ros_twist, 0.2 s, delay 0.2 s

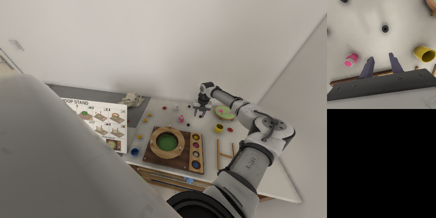R 823 182 85, 0 -1 -100, 41 -91 1, 42. Base. Camera 236 51 649, 58 45 -68, 61 -79 0

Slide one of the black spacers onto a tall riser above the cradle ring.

twist: {linear: {x: 0.100, y: 0.003, z: -0.084}, angular: {x: 0.00, y: 0.00, z: 0.00}}
gripper: {position: 0.042}
cmd_vel: {linear: {x: 0.000, y: 0.000}, angular: {z: 0.00}}
